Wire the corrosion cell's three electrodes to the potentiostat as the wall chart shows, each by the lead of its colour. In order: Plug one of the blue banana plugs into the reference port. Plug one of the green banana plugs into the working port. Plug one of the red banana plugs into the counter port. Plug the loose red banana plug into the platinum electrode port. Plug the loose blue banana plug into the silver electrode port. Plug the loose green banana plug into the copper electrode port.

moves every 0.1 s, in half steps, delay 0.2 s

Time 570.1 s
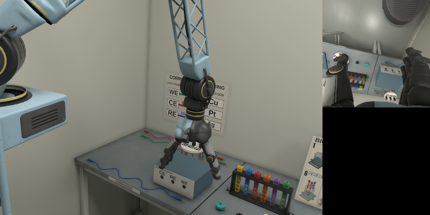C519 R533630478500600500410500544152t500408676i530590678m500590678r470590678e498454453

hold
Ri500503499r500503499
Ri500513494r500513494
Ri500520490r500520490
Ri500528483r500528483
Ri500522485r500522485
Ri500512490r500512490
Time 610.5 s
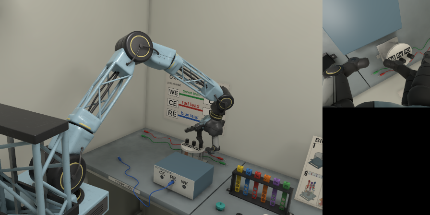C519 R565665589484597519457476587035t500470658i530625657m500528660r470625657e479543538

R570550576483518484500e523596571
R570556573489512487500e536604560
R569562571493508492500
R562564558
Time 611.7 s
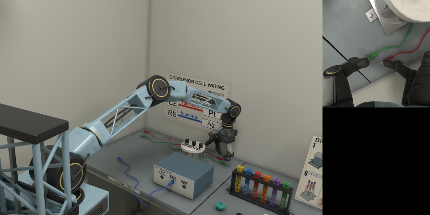C519 R594691619498600506470494595035t500470658i530625657m500529660r470625657e498590561

hold
R501504498
R504510497t500497500m500502500
R506518497503502499500
R506524497504502500500
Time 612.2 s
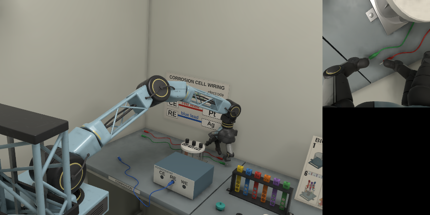C519 R595692618498600506470494595036t500470658i530625657m500529660r470625657e498590561

R505528496
R502530496502500501500
R500522500
R500512500e497508505
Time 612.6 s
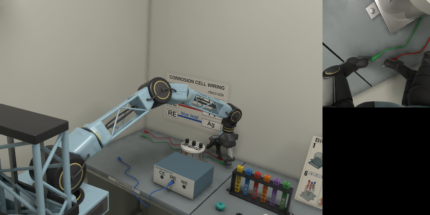C519 R596697618498600508470492595040t500467658i530625657m500530660r470625657e500591561

R500506500
Rt500503501m500498500
R500502500502500501500t500507501m500495500
Rt500506500m500495500
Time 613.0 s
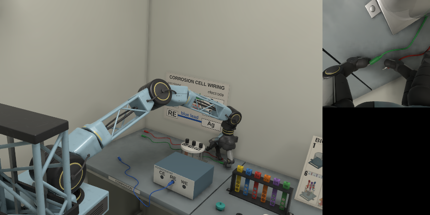C519 R596700618497600508470491595040t500467658i530625657m500530660r470625657e500593561

R501500498503500499500t500505500m500495500
R501500498504500500500m500495500
Rt500502500m500495500
R500500500502500501500t500502500
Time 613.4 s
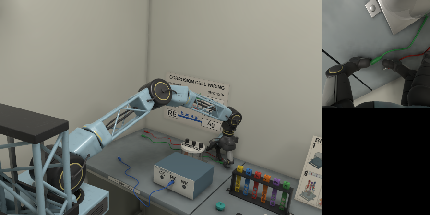C519 R596700618497599510470490595029t500473658i530625657m500525660r470625657e500593561

Rt500503500
R500502500t500502498i500498501m500495498r500498501
Rt500506497i500495505m500489495r500495505
R500502500t500506497i500493506m500488495r500493506
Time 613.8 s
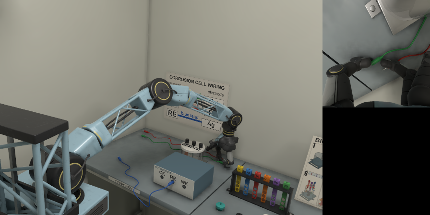C519 R596700618497599511470488595022t500475659i530624657m500521660r470625657e501592560

Rt500504499i500492506m500496498r500492506
Ri500492506m500499501r500492506
Rt500500501i500492506m500502503r500492506
Ri500492505m500501502r500492505
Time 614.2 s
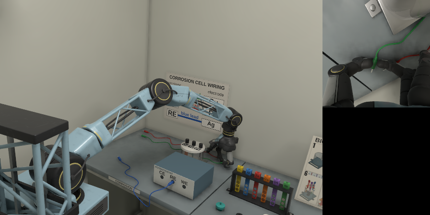C519 R596701618497599511470488595009t500480656i530616664m500512656r470616664e501593560

Rt500499500i500495503m500505501r500495503
Rt500499500i500499500r500499500
Rt500498501i500505497m500505501r500505497
R500504500i500507496r500507496
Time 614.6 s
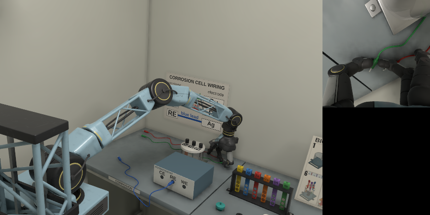C519 R596701618497599511470488595012t500480657i530608669m500515659r470608669e501593560

Ri500507495r500507495
Rt500498501i500512490m500502501r500512490
hold
hold
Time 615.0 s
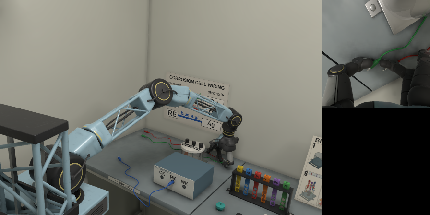C519 R596701618497599511470488595016t500479657i530615665m500518660r470615665e501593560

Rt500497502m500501500
R500500500
hold
hold
hold
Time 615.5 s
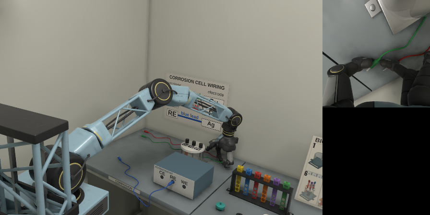C519 R596701618497599511470489595019t500478657i530624657m500520660r470624657e501593560

Rt500497501
hold
R500504500
R499506497502500501500
Rt500498502
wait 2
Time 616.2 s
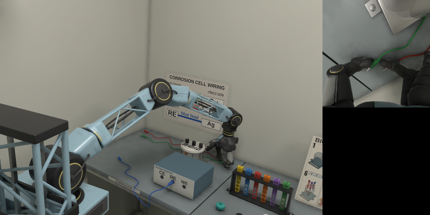C519 R596701618497599512470488595020t500477657i530624657m500520660r470624657e501593560

R504502502
R508500502
hold
Rt500498502
hold
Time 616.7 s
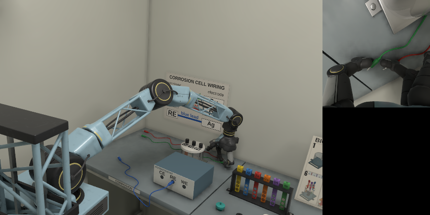C519 R597701618496599511470488595020t500477658i530624657m500520660r470624657e502593560

Rt500503500m500496500
Rt500505500m500495500
Rm500495500
Rt500504500m500499500
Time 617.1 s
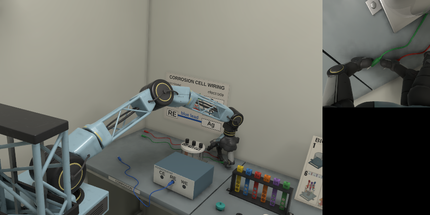C519 R597701618496599512470488595018t500477658i530624657m500519660r470624657e502593560

Rt500504500m500501500
Rt500505496i500497503m500489494r500497503
Rt500511492i500494505m500478486r500494505
R500500500t500516488i500493506m500471480r500493506
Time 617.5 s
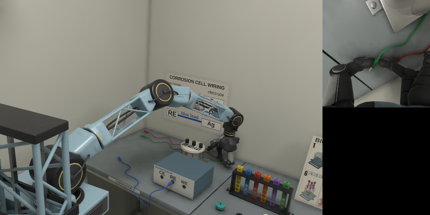C519 R597701618496599512470488595011t500482658i530624657m500516660r470625657e502593560

Rt500515490i500492506m500476483r500492506
Rt500517490i500492506m500474483r500492506
Ri500492506r500492506
Ri500492505m500473482r500492505
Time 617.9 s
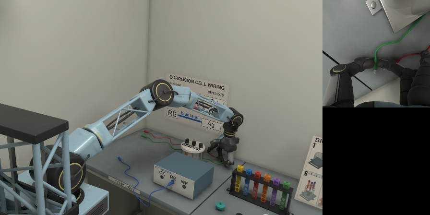C519 R597701618496599512470488595003t500484656i530616663m500511658r470616663e502593560

Ri500492505r500492505
Ri500492505r500492505
Ri500492505m500473480r500492505
Rt500514491m500477484
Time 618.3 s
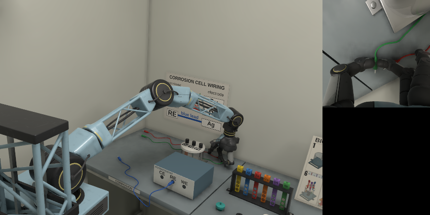C519 R597701618496599512470488595003t500485657i530608669m500511659r470608669e502593560

Rt500506496i500500499m500489494r500500499
Rt500499500i500505497m500499500r500505497
Rm500501500
Rt500499500
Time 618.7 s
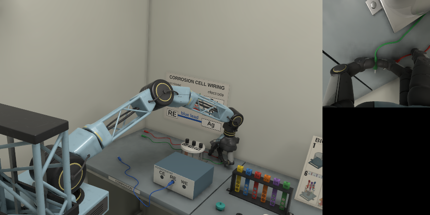C519 R597701618496599512470488595003t500484657i530601673m500511659r470601673e502593560

Rt500499500m500501500
Rt500497500m500502500
Rt500493500i500504497m500507500r500504497
Rt500492501i500511493m500510500r500511493
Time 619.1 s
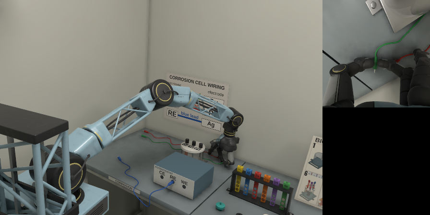C519 R597701618496599512470488595006t500483657i530606670m500512660r470606670e502593560

Rt500495501i500514491m500507500r500514491
Rt500499501i500512491r500512491
Rt500500501i500507494r500507494
Ri500505496r500505496
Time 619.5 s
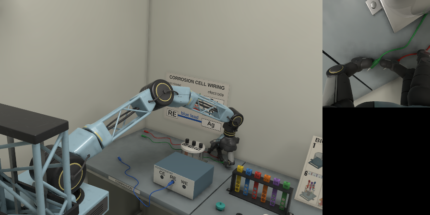C519 R597701618496599512470488595020t500477657i530616664m500520660r470616664e502593560

Ri500505496r500505496
Ri500505496r500505496
hold
hold
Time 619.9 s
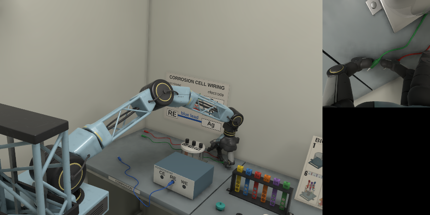C519 R597701618496599512470488595021t500477658i530623658m500521660r470623658e502593560

R504502502
R507502504
R507500504
Rt500500501
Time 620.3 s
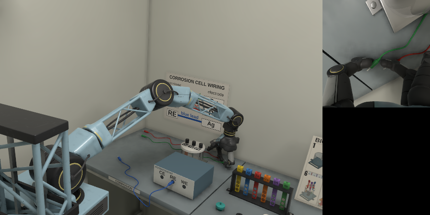C519 R597701618496599512470488595021t500477658i530624657m500521660r470624657e503594560

hold
Rt500501500m500499500
R501502498t500505500m500496500
hold
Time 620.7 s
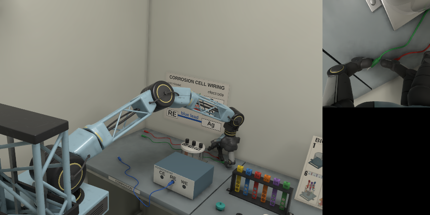C519 R598701618496599512470488595021t500477658i530624657m500521660r470625657e503595560

Rm500496500
Rt500503500m500495500
Rt500503500m500501500
Rt500503500
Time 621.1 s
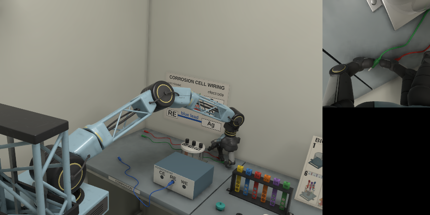C519 R598701618496599512470488595013t500481658i530624657m500518660r470625657e503595560

Rt500505497i500497502m500490495r500497502
Rt500512492i500494505m500477487r500494505
Rt500517488i500493506m500470480r500493506
Ri500492506m500474482r500492506
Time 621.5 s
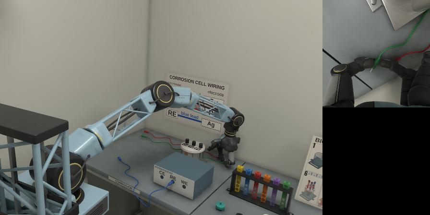C519 R598701618496599512470488595006t500485657i530623659m500514658r470623659e503595560

Rt500517489i500492506m500472482r500492506
Ri500492506m500472481r500492506
Ri500492505r500492505
R500500500t500518488i500492505r500492505
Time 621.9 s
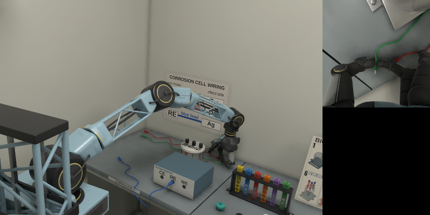C519 R598701618496599512470488595004t500486657i530615665m500512659r470615665e503595560

R500498500i500492505r500492505
R500486500i500492505r500492505
R500468500i500492504m500472479r500492504
R497440501
